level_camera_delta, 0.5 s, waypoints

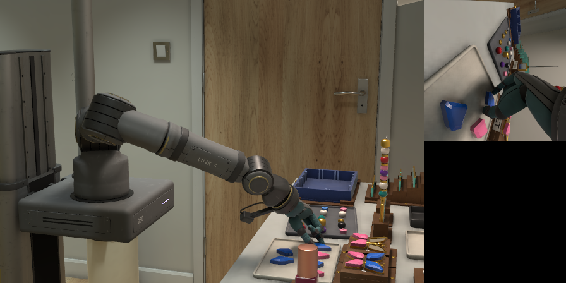R 223 450 1230, 48 83 -28, 50 0 86, 18, tips 12 18 105, 13 61 105, 6 36 62. Base. Camera 466, 0 18 98, 100 0 0

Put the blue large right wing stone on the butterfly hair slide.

R500501500500499500482t501508500i500493500m500500500 B500500500
